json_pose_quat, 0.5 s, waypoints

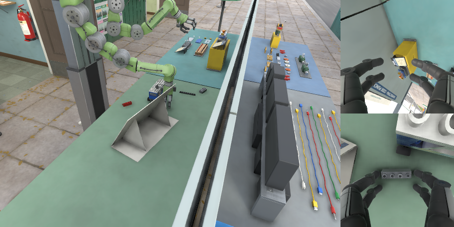R 575 -18 19, 0 0 -100, -26 97 0, 74, tips 18 -45 147, 18 45 147, -18 45 147, -18 -44 147. L 559 501 397, 63 39 -67, -77 32 -54, 56, tips 19 36 137, 18 -36 137, -18 -36 137, -18 36 137. Base. Camera 999 -1184 880, -26 75 -61, 93 36 5
{"right": {"position": [0.575, -0.018, 0.019], "rotation": [0.001, 0.131, -0.991, 0.001], "gripper": 0.074, "thumb": [0.018, -0.045, 0.147], "index": [0.018, 0.045, 0.147], "middle": [-0.018, 0.045, 0.147], "ring": [-0.018, -0.044, 0.147]}, "left": {"position": [0.559, 0.501, 0.397], "rotation": [0.404, -0.579, 0.707, -0.053], "gripper": 0.056, "thumb": [0.019, 0.036, 0.137], "index": [0.018, -0.036, 0.137], "middle": [-0.018, -0.036, 0.137], "ring": [-0.018, 0.036, 0.137]}, "base": [0.000, 0.000, 0.000]}

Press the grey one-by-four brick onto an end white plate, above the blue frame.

{"right": {"gripper": 0.049, "thumb": [0.018, -0.035, 0.147], "index": [0.018, 0.035, 0.147], "middle": [-0.018, 0.028, 0.147], "ring": [-0.018, -0.027, 0.147]}, "left": {"position": [0.560, 0.501, 0.397], "gripper": 0.057}}
